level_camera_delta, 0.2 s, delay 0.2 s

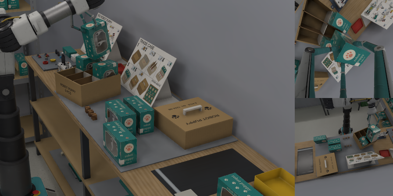R -313 656 2361, 36 85 39, 65 -52 54, 63, tips 0 -25 197, 41 16 199, -40 19 199. Base. Camera 1044, 0 41 91, 100 -1 0

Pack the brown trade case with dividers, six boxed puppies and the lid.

R503538502491501512485t500503499i475494496m526493496 B500500500
